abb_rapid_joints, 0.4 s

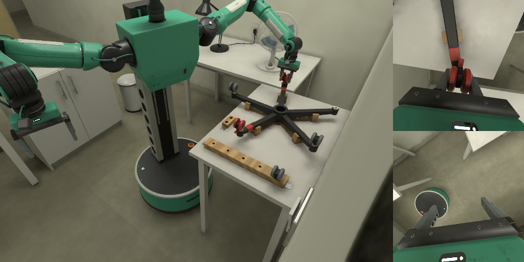R joints 15 109 -6 107 110 -93 14, 422 -555 346, 0 0 -100, 0 -100 0, 110. L joints 52 109 -78 109 -86 63 108, 317 654 100, 0 -1 -100, -95 -31 0, 41. Torso joints 622. Base. Camera 1083 -469 820, -64 40 -66, 56 83 -4
T_ROB_R: MoveAbsJ [14.5,108.5,-6.2,107.3,109.9,-93.0,14.4], vmax, fine, tool0;
T_ROB_R: g_MoveTo 110.0;
T_ROB_L: MoveAbsJ [51.8,109.2,-78.0,108.8,-85.6,62.8,108.1], vmax, fine, tool0;
T_ROB_L: g_MoveTo 41.2;
Set_torso [622.0];
Set_base [0.0,0.0,0.0];

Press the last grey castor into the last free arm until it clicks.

T_ROB_R: MoveAbsJ [14.4,108.5,-6.2,107.2,109.8,-92.9,14.4], vmax, fine, tool0;
T_ROB_L: MoveAbsJ [52.0,109.3,-77.9,108.6,-85.0,62.9,107.5], vmax, fine, tool0;
T_ROB_L: g_MoveTo 55.5;
